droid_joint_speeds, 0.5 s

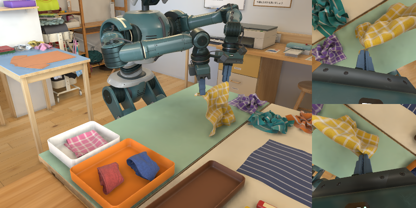R joints 90 41 -81 92 -86 92 6, 509 -174 175, 4 14 -99, 70 -71 -7, 3. L joints 106 15 -104 81 109 -76 21, 505 8 175, 3 -14 -99, -65 -75 8, 2. Torso joints 292. Base. Camera 1028 -982 565, -62 66 -42, 73 69 -1

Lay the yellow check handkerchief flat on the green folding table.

[-0.11, 0.15, -0.03, 0.34, -0.06, -0.10, 0.17, 0.96, -0.03, 0.10, -0.04, 0.34, -0.12, 0.13, 0.24, 0.98, 0.000, 0.000, 0.000, 0.000]
